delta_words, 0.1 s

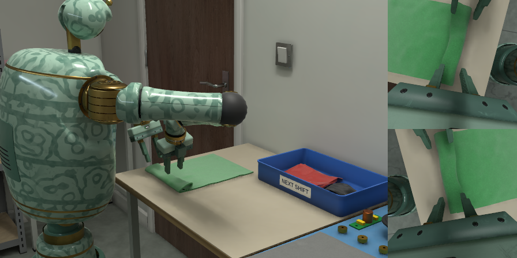R -78 618 1656, -7 93 35, 83 -13 54, 38. L -153 619 1770, 30 93 -21, -83 14 -54, 38. Base. Camera 1491, -1 28 96, 100 2 0

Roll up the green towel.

R down 3 tipaway 0 open 3 L down 4 near 1 tipaway 0 open 3 B500500500
